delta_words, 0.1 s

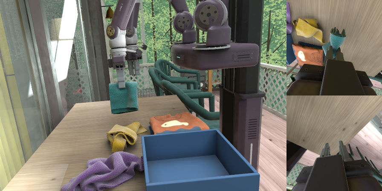R -64 190 1216, 1 100 0, -76 1 65, 32. L -107 193 924, 2 99 -12, -5 12 99, 12. Base. Camera 373, -2 26 97, 100 8 0

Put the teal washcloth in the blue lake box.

R right 0 L right 8 up 17 near 16 tipaway 1 ccw 1 close 5 B500500500
